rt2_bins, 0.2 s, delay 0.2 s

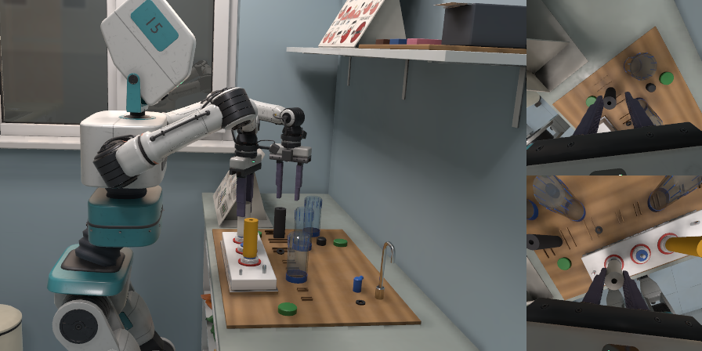R 379 19 147, 0 0 -100, -47 -88 0, 35. L 535 195 151, 0 0 -100, 90 -43 0, 50. Base. Camera 252 -1618 619, 11 97 -22, 99 -10 5

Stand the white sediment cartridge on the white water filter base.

0 128 128 128 128 128 128 155 128 128 128 128 128 128 155 128 128 128
